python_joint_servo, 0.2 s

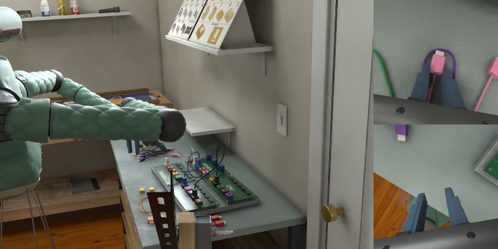R joints 80 2 -95 100 -101 86 54, 568 284 97, 0 0 -100, 72 -70 0, 29. L joints 74 74 -103 112 -153 39 71, 756 478 18, 70 -2 -71, -3 -100 -1, 19. Torso joints 776. Base. Camera 262 -1561 745, 28 92 -28, 95 -31 -5
right.servo_j([1.396, 0.027, -1.658, 1.749, -1.771, 1.505, 0.937])
right.gripper.move(0.029)
left.servo_j([1.300, 1.296, -1.805, 1.963, -2.673, 0.679, 1.235])
left.gripper.move(0.019)
torso.move(0.776)
base.move(0.000, 0.000, 0.000)

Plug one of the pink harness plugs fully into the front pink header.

right.servo_j([1.397, 0.027, -1.658, 1.751, -1.772, 1.506, 0.939])
left.servo_j([1.305, 1.316, -1.800, 1.992, -2.658, 0.689, 1.223])
left.gripper.move(0.000)
